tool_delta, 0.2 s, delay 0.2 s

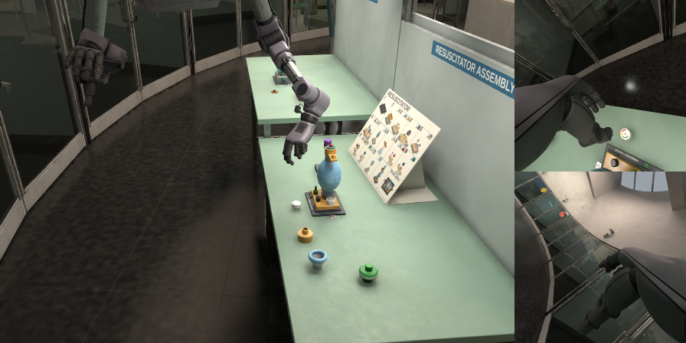R -396 306 1039, -1 65 -76, 40 -69 -60, 96, tips 15 -12 123, 26 105 124, 5 106 125, -16 106 122, -40 102 103. L 120 714 1506, 0 100 0, 68 0 73, 39, tips 15 -20 124, 23 -74 125, 5 -74 125, -11 -40 66, -27 -38 59. Base. Camera 916, -1 45 89, 100 2 0

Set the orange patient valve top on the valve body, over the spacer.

R500500500t500500500 L510475552500499466501t500500500i500500500m500499500r500500500l499500500 B500500500
